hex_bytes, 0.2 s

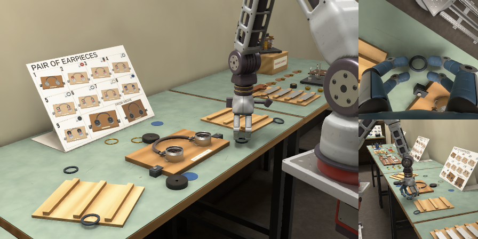R 194 504 1216, 0 100 0, -15 0 -99, 35, tips 19 -26 130, 18 26 130, -18 25 130, -18 -26 130. Camera 1336, -1 34 94, 100 2 0

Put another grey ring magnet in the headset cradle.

7F580080E800800800B88800800800800800800800800800800800800
